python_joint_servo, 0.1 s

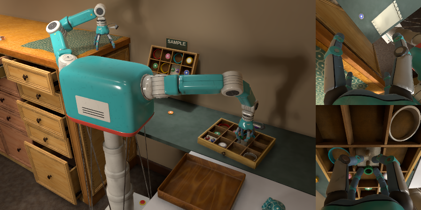R joints 64 90 -109 79 116 -45 -132, 341 -639 64, -1 1 -100, -52 86 1, 34, tips 0 -23 122, 19 0 121, 0 25 123, -25 0 123. L joints 98 75 -60 106 -63 109 -31, 386 289 461, 0 0 -100, 0 -100 0, 126, tips 0 73 123, 73 0 123, 0 -73 123, -73 0 123. Torso joints 536. Base. Camera -1008 -799 1021, 77 40 -50, 45 -89 -2
right.servo_j([1.109, 1.580, -1.909, 1.377, 2.018, -0.793, -2.307])
right.gripper.move(0.034)
right.move_thumb(0.000, -0.023, 0.122)
right.move_index(0.019, 0.000, 0.121)
right.move_middle(0.000, 0.025, 0.123)
right.move_ring(-0.025, 0.000, 0.123)
left.servo_j([1.709, 1.315, -1.042, 1.852, -1.102, 1.907, -0.543])
left.gripper.move(0.126)
left.move_thumb(0.000, 0.073, 0.123)
left.move_index(0.073, 0.000, 0.123)
left.move_middle(0.000, -0.073, 0.123)
left.move_ring(-0.073, 0.000, 0.123)
torso.move(0.536)
base.move(0.000, 0.000, 0.000)

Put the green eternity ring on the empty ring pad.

right.servo_j([1.097, 1.565, -1.906, 1.364, 2.023, -0.785, -2.309])
right.gripper.move(0.020)
right.move_thumb(0.000, -0.023, 0.121)
right.move_index(0.020, 0.000, 0.120)
right.move_middle(0.000, 0.020, 0.120)
right.move_ring(-0.019, 0.000, 0.121)
base.move(0.000, 0.000, -0.001)
